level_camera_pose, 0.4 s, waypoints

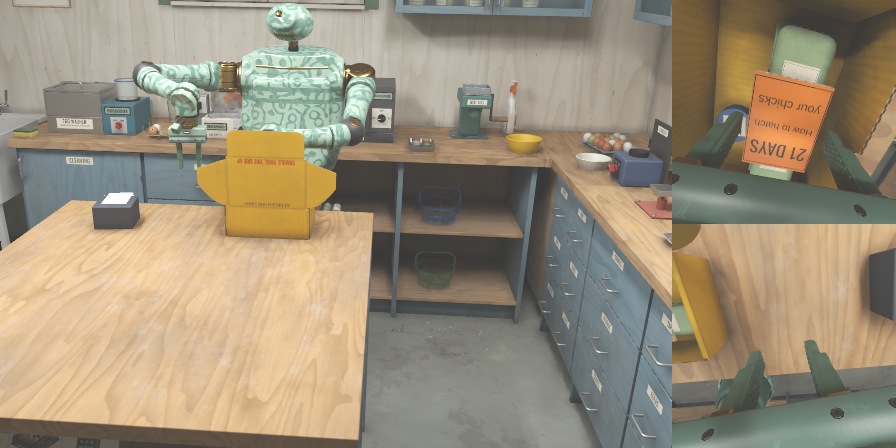R -447 572 2051, 1 100 1, -100 1 -5, 44. L -188 688 2015, 1 100 -1, 7 1 100, 84. Base. Camera 764, 1 35 94, 100 -2 0
R388643763501600501400501495044 L453672754501600499507501600084 B500500500

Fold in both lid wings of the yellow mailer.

R395637760501600501414501448044 L460654753500600499508501600050
